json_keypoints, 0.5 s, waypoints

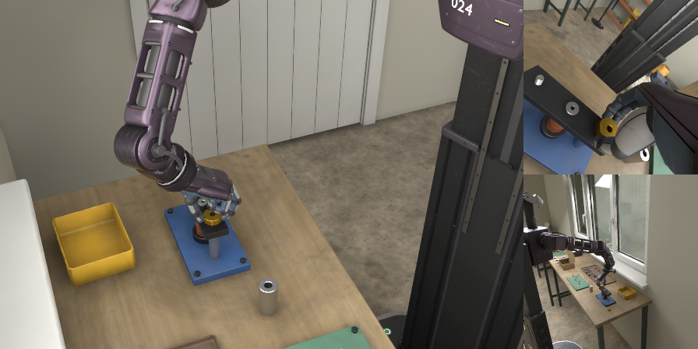R 405 -243 112, 0 1 -100, -93 36 0, 22, tips 14 22 104, 20 55 105, 5 57 105, -8 36 47, -18 35 43. Base. Camera 929 442 939, -51 -55 -65, -73 68 0
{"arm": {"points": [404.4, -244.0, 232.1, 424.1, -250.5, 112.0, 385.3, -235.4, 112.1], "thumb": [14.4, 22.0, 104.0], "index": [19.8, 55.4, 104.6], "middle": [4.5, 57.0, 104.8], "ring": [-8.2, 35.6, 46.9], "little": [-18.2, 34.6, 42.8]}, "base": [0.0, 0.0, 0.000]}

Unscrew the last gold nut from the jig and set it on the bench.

{"arm": {"points": [406.8, -239.3, 232.5, 416.2, -229.8, 112.4, 395.8, -248.9, 112.6], "thumb": [11.4, 46.0, 95.0], "index": [18.5, 45.5, 101.6], "middle": [5.1, 45.4, 100.3], "ring": [-8.3, 35.7, 46.8], "little": [-17.9, 34.7, 42.7]}, "base": [-0.4, 0.0, 0.000]}
